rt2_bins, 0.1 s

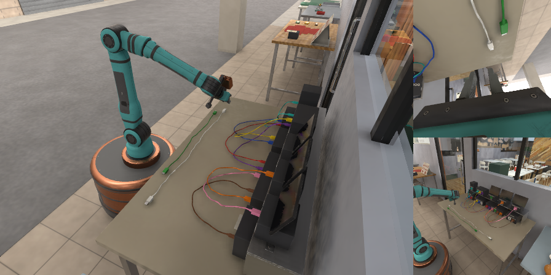R 619 81 108, 28 68 -68, -92 38 -1, 27. Camera 773 -1183 783, -17 79 -60, 98 22 1

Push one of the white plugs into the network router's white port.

0 124 132 126 127 129 135 193
